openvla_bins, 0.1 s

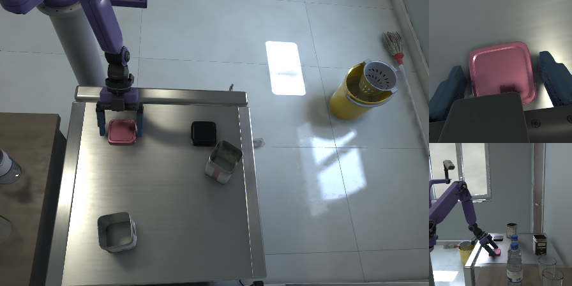R -268 -35 920, -8 89 45, -99 -2 -14, 94. Camera 1726, 14 -40 -91

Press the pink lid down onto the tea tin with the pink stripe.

128 128 128 128 128 128 146
